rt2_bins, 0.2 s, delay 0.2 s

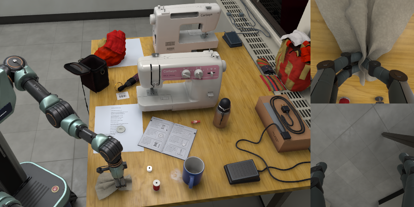R 656 -239 852, 0 0 -100, 0 100 0, 126, tips 0 -75 146, 12 74 147, -12 74 147. L 712 106 846, 12 3 -99, -57 82 -4, 0, tips 0 7 143, 12 -8 144, -12 -7 145. Camera 1112 -395 1984, -31 63 -72, 89 46 2

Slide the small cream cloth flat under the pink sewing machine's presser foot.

0 128 128 128 128 128 128 0 128 128 128 128 128 128 128 128 128 129 128 131 128 128 128 255 128 128 128 128 128 128 128 128 128
